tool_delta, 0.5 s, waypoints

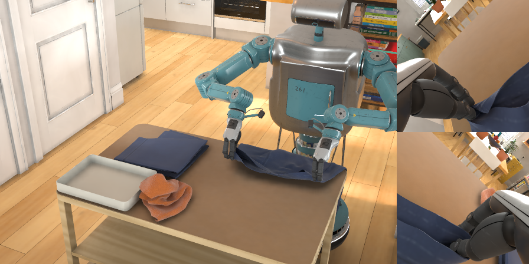R 121 967 1619, -4 100 -8, -43 -9 -90, 0, tips 14 40 125, 21 51 126, 4 51 125. L 413 967 1482, -3 100 -8, 43 9 90, 0, tips 15 -44 126, 22 -58 126, 4 -54 126. Base. Camera 1829, 0 47 88, 100 0 0

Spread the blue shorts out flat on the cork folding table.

R500500500500500500500t503516494i499489496m500495498 L500500500501500500500t501484494i498509496m501506497 B575466501
